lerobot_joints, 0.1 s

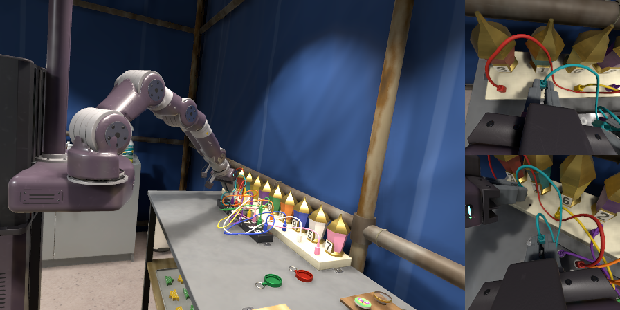R joints -37 44 51 34 18 7 -19, 577 214 920, 53 45 -72, 64 -77 -1, 11. L joints 20 31 67 35 76 21 -97, 647 322 918, 70 -12 -70, -17 -99 0, 11. Torso joints 736. Base. Camera 81 -902 1223, 40 91 -12, 91 -39 12
{"right_j1.pos": -37.1, "right_j2.pos": 43.9, "right_j3.pos": 50.7, "right_j4.pos": 34.2, "right_j5.pos": 17.9, "right_j6.pos": 7.4, "right_j7.pos": -19.4, "right_grip.pos": 12, "left_j1.pos": 20.3, "left_j2.pos": 31.3, "left_j3.pos": 67.2, "left_j4.pos": 34.5, "left_j5.pos": 75.9, "left_j6.pos": 21.4, "left_j7.pos": -96.7, "left_grip.pos": 12, "t1.pos": 735.6, "forward.pos": 0.0, "left.pos": 0.0, "turn_left.pos": 0.0}

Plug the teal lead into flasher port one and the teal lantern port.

{"right_j1.pos": -37.3, "right_j2.pos": 45.7, "right_j3.pos": 52.7, "right_j4.pos": 31.1, "right_j5.pos": 20.4, "right_j6.pos": 6.4, "right_j7.pos": -21.8, "right_grip.pos": 0, "left_j1.pos": 20.0, "left_j2.pos": 32.8, "left_j3.pos": 68.5, "left_j4.pos": 32.4, "left_j5.pos": 77.0, "left_j6.pos": 21.2, "left_j7.pos": -98.0, "left_grip.pos": 0, "t1.pos": 735.8, "forward.pos": 0.0, "left.pos": 0.0, "turn_left.pos": 0.0}
